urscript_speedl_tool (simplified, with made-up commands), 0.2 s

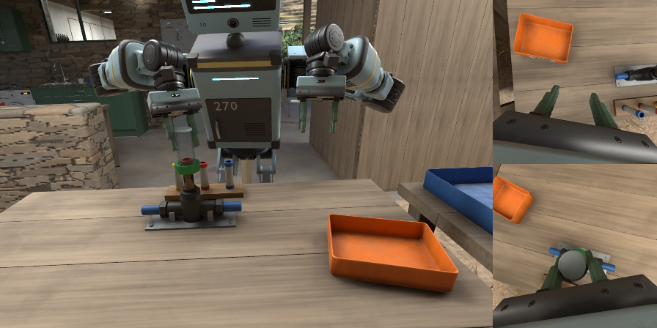R -146 176 591, 23 88 -41, -88 1 -48, 39. L 167 162 638, -10 92 -37, -96 0 27, 58. Camera 380, -1 36 93, 100 3 0

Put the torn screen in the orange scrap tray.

right: speedl(in_tool([0.042, 0.026, -0.145, -0.01, -0.01, 0.07]), a=5)
right: rq_move(186)
left: speedl(in_tool([0.055, 0.171, 0.036, -0.12, 0.02, 0.27]), a=5)
left: rq_move(121)
